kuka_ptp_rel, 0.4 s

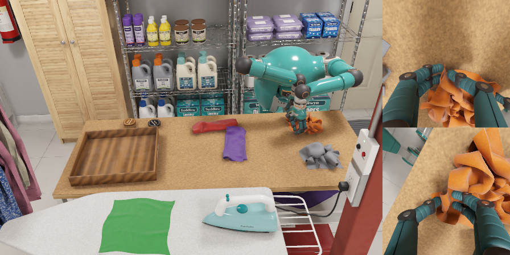R joints 146 52 -98 120 112 -71 50, 387 -31 19, 0 -1 -100, 74 67 -1, 19, tips 0 -18 145, 12 18 146, -12 18 146. L joints 134 35 -85 81 -74 87 -79, 520 -42 28, 0 0 -100, -89 -46 0, 6, tips 0 10 141, 12 -13 144, -12 -13 143. Torso joints 333. Base. Camera 1974 -479 1102, -81 -7 -58, -4 100 -5

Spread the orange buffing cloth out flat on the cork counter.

R: GRIP(10.3)
R: SET_thumb({thumb_x 0.0, thumb_y 3.3, thumb_z -0.7})
R: SET_index({index_x 0.0, index_y -3.7, index_z -0.9})
R: SET_middle({middle_x 0.0, middle_y -3.3, middle_z -0.8})
L: GRIP(11.3)
L: SET_thumb({thumb_x 0.0, thumb_y 5.1, thumb_z 3.6})
L: SET_index({index_x 0.0, index_y -3.1, index_z 2.0})
L: SET_middle({middle_x 0.0, middle_y -3.2, middle_z 2.4})
